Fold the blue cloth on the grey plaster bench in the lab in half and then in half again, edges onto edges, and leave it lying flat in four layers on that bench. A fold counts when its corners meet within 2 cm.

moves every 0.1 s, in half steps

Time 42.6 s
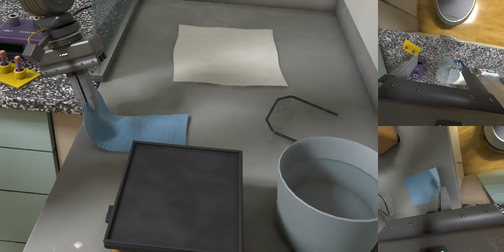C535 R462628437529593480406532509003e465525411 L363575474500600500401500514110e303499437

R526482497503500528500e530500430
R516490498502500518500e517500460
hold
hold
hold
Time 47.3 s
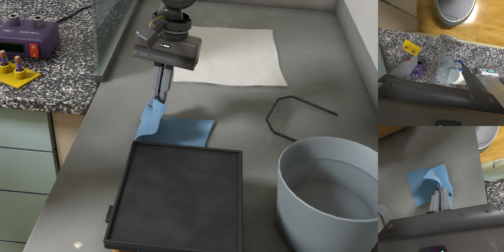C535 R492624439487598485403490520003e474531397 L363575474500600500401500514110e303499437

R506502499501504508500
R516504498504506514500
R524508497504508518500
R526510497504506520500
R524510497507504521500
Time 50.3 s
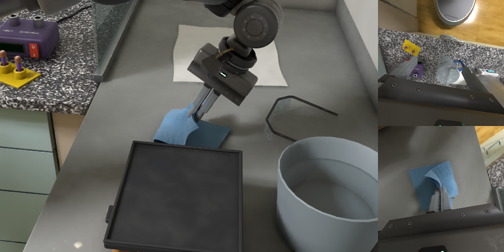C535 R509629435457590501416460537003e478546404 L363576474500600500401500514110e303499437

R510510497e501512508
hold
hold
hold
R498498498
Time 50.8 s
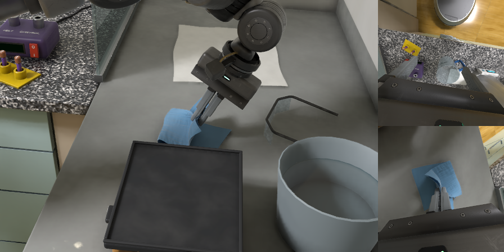C535 R510630435457590500416460537003e478547405 L363575474500600500401500514110e303499437

hold
hold
R500496500498508498500
R500490498498514496500
R500488496498520496500
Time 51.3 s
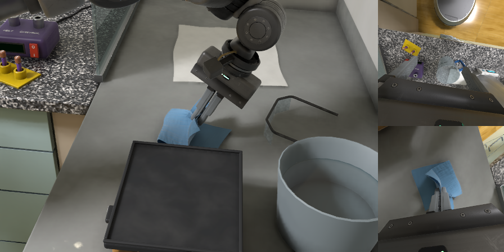C535 R510630434458591501418461541003e478546404 L363576474500600500401500514110e303499437

R501492494500522496500
R503496496500522498500
R505500493500522500500
R507504495498522500500
R505508493500520500500
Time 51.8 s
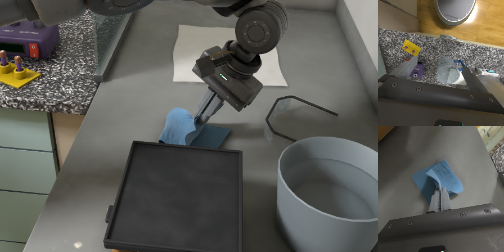C535 R511629433460591509427463557003e481547396 L363576474500600500401500514110e303499437

R503504496500512500500
hold
R500500500
hold
hold
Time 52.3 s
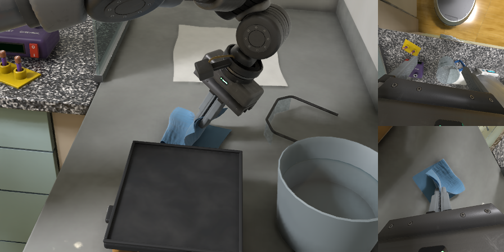C535 R512630432461591511430463560003e482548394 L363576474500600500401500514110e303499437

hold
hold
hold
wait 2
R500504502504498503500
R500510502507494509500
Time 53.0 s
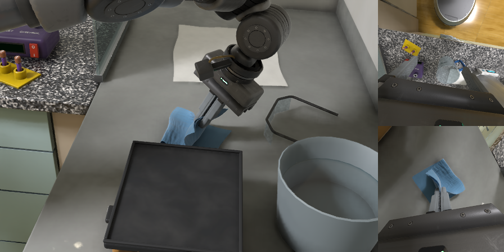C535 R512630433460591511430461560003e482548394 L363575474500600500401500514110e303499437

R500514502509494511500
R500512502509494511500
hold
R498502500502498502500
hold
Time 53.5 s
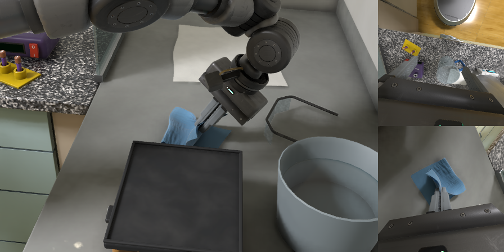C535 R512633433453587514430453554003e482551396 L363576474500600500401500514110e303499437

R498498500
hold
hold
R500500500500500500511
hold
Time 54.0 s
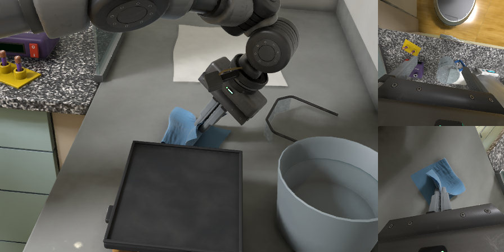C535 R512632433453587514430453554003e482551396 L363576474500600500401500514110e303499437

hold
hold
R500498500500500500508
R502496500
R504490498500500500506
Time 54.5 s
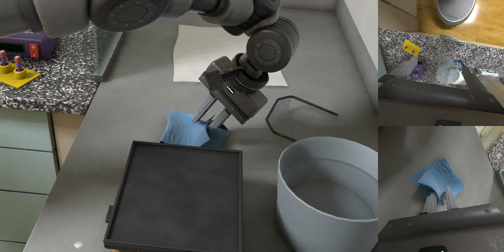C535 R512632433453587514430453554027e482551397 L363576474500600500401500514110e303499437

R510478497
R515466494500500500508
R523456493
R521454493498498498503
R506464499491494489500
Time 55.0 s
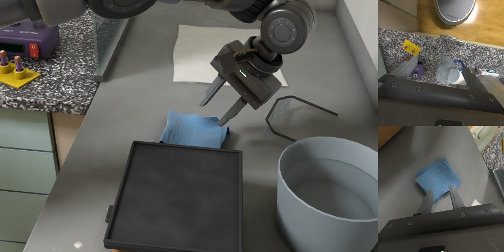C535 R517623431454588513429455554039e480549401 L363576474500600500401500514110e303499437

R486478504483492480500
R473484507480488472500
R465488510478486468500
R459494513480484468500
R454500520480484468491
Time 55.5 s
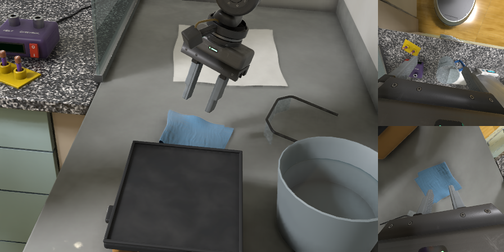C535 R509620434477597493415484550039e476536399 L363575474500600500401500514110e303499437

R453506524482486470500
R457508524487488475500
R473506513494492487500
hold
R500500500500500500500
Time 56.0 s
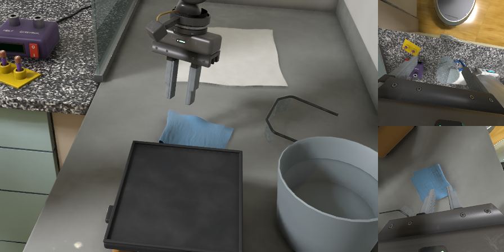C535 R502621438493599485410500544030e474531399 L363575474500600500401500514110e303499437

hold
R500500500
hold
hold
hold
hold
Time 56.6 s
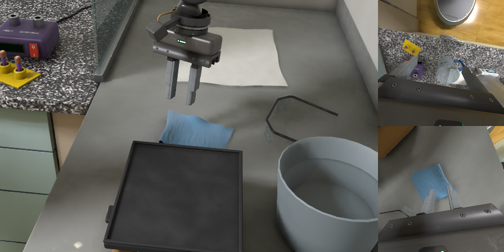C535 R502621438493598484410500545030e474532399 L363575474500600500401500514110e303499437

hold
R500510486506500497492
R501520472511500495483
R503528459515500492500
R504530455515500492481
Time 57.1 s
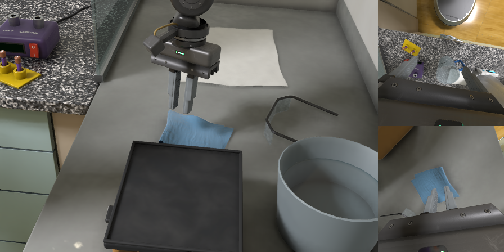C535 R502625433496599491410500545013e478534387 L363576474500600500401500514110e303499437

R501530460515500492500e520526415
R498530468513500494495e511518428
R484528486507500495500
R470528500
R463524511500500500500
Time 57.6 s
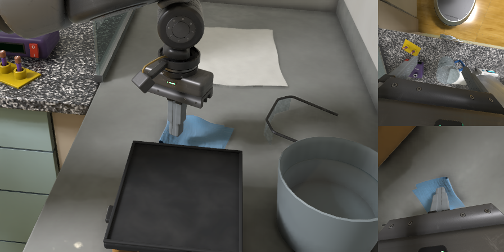C535 R500632427501600500410501545000e481540373 L363575474500600500401500514110e303499437

R466518514
R471518512
R475522509
R483524506
R488522503
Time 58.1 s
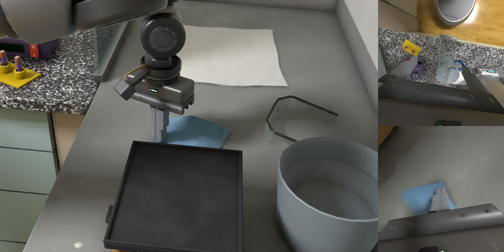C535 R493638430500600500411500545000e483543375 L363575474500600500401500514110e303499437

R494514503
hold
hold
R500502500
hold
R500494500
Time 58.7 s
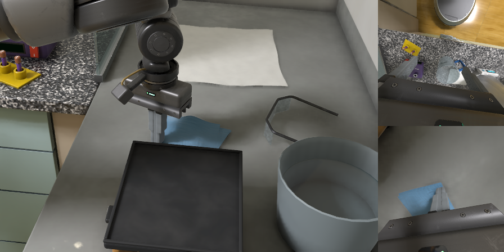C535 R492640430500600500411500545000e483544375 L363575474500600500401500514110e303499437

R500480500
R506458501500500500535
R515436504
R530420512500500500540
R551414522500500500540
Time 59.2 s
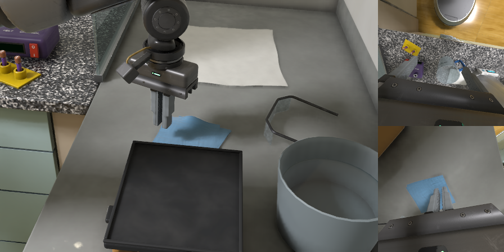C535 R495628431500600500411500545015e480537375 L363575474500600500401500514110e303499437

R560422531500500500540
R552444532500500500540
R535466524500500500540
R517484510500500500540
R504496501500500498528
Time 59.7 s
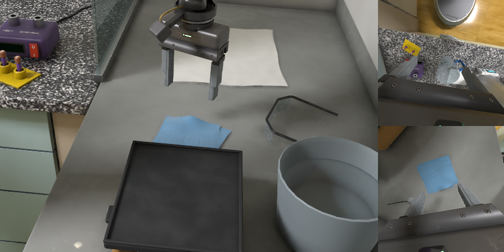C535 R506615437500600500411500545087e476529385 L363576474500600500401500514110e303499437

hold
hold
R495510509500490500488
R490520519500476500472
R487530526500466500500
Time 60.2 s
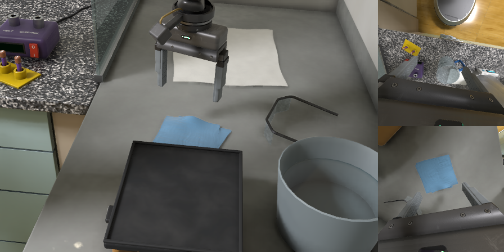C535 R505617439500600500407500538092e476530386 L363575474500600500401500514110e303499437

R488534530500462500462
R486536532500460500500
R486536534500458500475
R486536532500458500500
R486534532500462500486
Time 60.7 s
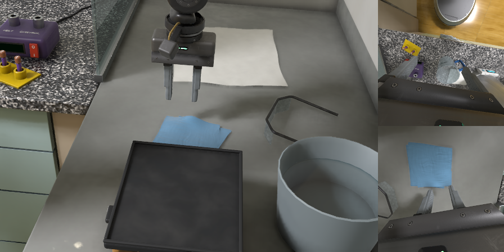C535 R502626447500600499400500503038e475532395 L363575474500600500401500514110e303499437

R487530528500466500500
R489526524500470500500
R494516515502482502500
hold
hold
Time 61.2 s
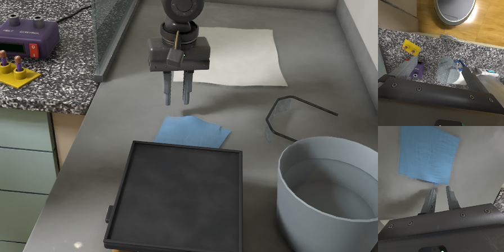C535 R500632452500600500402500483026e475534400 L363576474500600500401500514110e303499437

hold
hold
hold
R502496498500464498509
R505492495500428500518
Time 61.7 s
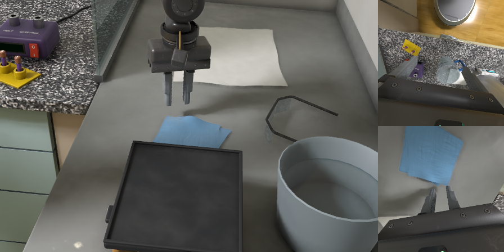C535 R500631452500600500406500467030e474533400 L363576474500600500401500514110e303499437

R507490495500408500500
R509492495500408500515e481474512
R509492495500408500500e480474515
R509490495500410500509e483478512
R510490497500408500500
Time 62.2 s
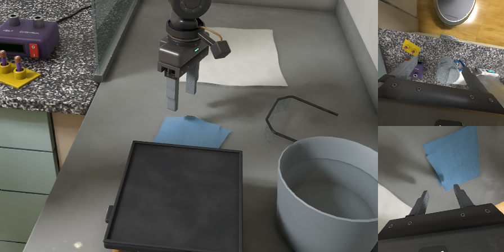C535 R503629450500600500458500409061e470528403 L363575474500600500401500514110e303499437

R510492497500408500509
R509494495500408500500
R507492495500410500506
R507494495493418505500
R508498497485426510507
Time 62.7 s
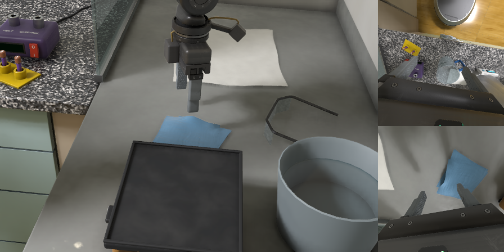C535 R505628449498600496534497406082e466524408 L363575473500600500401500514110e303499437

R510504499479430513500
R510506499479428513507
R510504497477424513500
R509502495477422513507
R509502495476420515500e470534564
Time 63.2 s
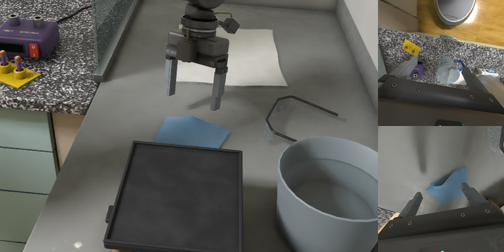C535 R508629448497597474585489449097e459530426 L363575474500600500401500514110e303499437

R510502497476420515507e482542551
R510504499477422513500e493544537
R510504497477424513506e496544531
R509502495477428513500e497542527
R507502495479434513500e497534523
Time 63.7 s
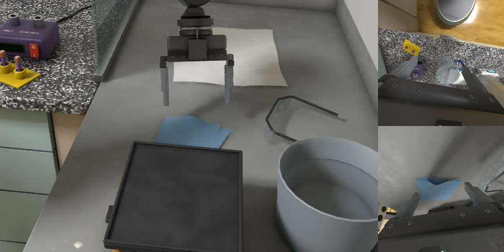C535 R510630448509590457599497514110e456540436 L363575474500600500401500514110e303499437

R503500496487458508500e500520514
hold
hold
hold
R485500506519504504487
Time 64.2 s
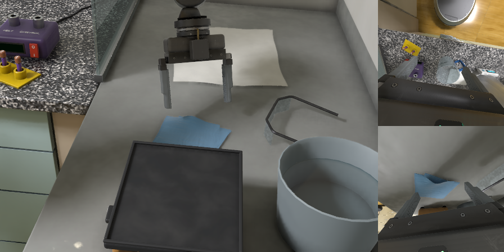C535 R511630447512588455597500526110e456543437 L363576474500600500401500514110e303499437

R467500514537508507469
R456498516550510510500
R457498513548510510460
R462498515543512509471
R468502516535512508465
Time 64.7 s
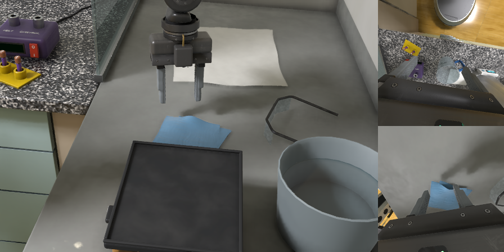C535 R501630451503600492599499516052e470531409 L363575473500600500401500514110e303499437

R477504513523510507500
R489510505513510504478
R496526500504510501500
R500540498
R502532498500504500500
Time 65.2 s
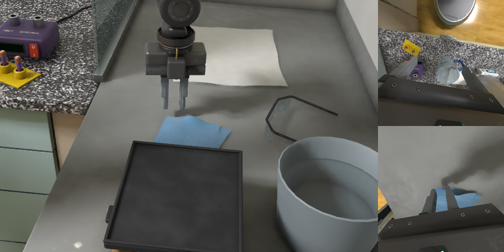C535 R499636452500600500600500509023e475535401 L363575474500600500401500514110e303499437

hold
R498500500
hold
hold
R500500500
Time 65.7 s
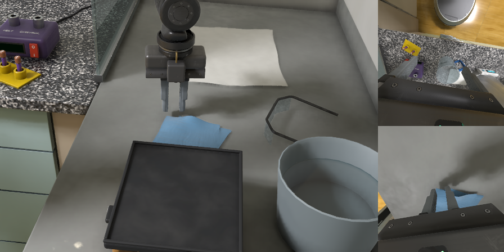C535 R499636452500600500600500508023e475536401 L363575474500600500401500514110e303499437

R500502500500500500497
R500508500
R498516500
R498518500
R498516502
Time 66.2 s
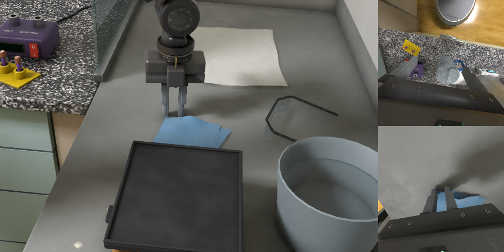C535 R499639452500600500600500508020e476537402 L363575474500600500401500514110e303499437

R500514502
R500510500
hold
R500508498
R500508500500500500497
R500508498500500502490
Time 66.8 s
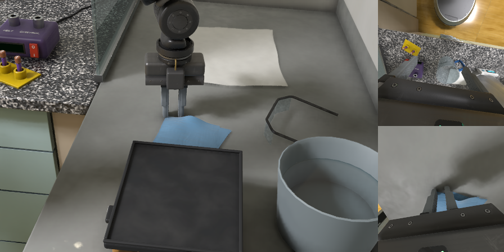C535 R499640453501600500600499508020e476538402 L363575474500600500401500514110e303499437

R500508498500500502490
R500508498498500502509
hold
R500508500500500500500
R502508500
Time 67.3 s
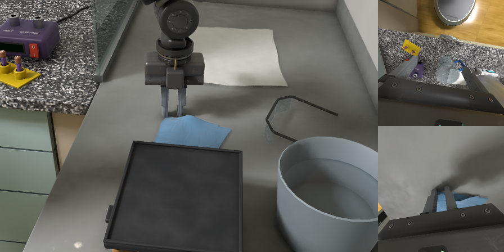C535 R498640453500600500600500509019e476538403 L363575474500600500401500514110e303499437

hold
hold
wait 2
R502508500500496502496
R500508500500490502490
R498508500500484500495
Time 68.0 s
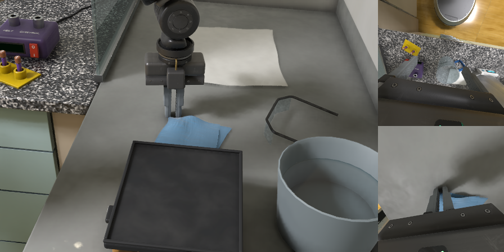C535 R498640453500600500599500512009e476538403 L363575474500600500401500514110e303499437

R494508501500478500497
R494508501500474500500
R494508501500472502500
R496508500500472502500
R494508499498474502500
